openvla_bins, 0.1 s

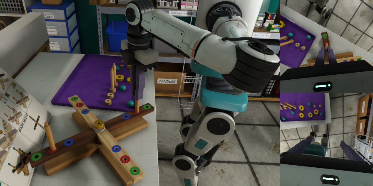R 155 -456 1048, -3 82 57, 30 -54 79, 128. L -9 3 728, -3 82 58, 57 49 -66, 14. Base. Camera 568, 3 -82 -57

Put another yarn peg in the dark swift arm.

128 128 128 128 128 128 255 128 128 128 128 128 128 49 128 128 128
